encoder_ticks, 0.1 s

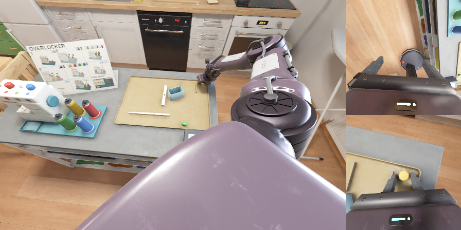R joints 65 72 -114 56 -18 5 -60, 471 -686 23, 41 -25 -88, -51 -86 0, 40. L joints -23 138 20 96 -74 43 138, 466 382 397, -4 0 -100, 29 -96 -1, 110. Torso joints 816. Base. Head -44 57. Camera 105 -50 713, 38 -38 -84, -70 -72 0
2788,2866,745,2683,1844,2102,1360,40,1783,3621,2271,3145,1211,2534,3614,110,816,0,0,2048,1546,2700

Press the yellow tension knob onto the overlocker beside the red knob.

2788,2865,746,2679,1842,2107,1360,0,1783,3621,2271,3145,1211,2534,3615,110,816,0,0,2048,1547,2700
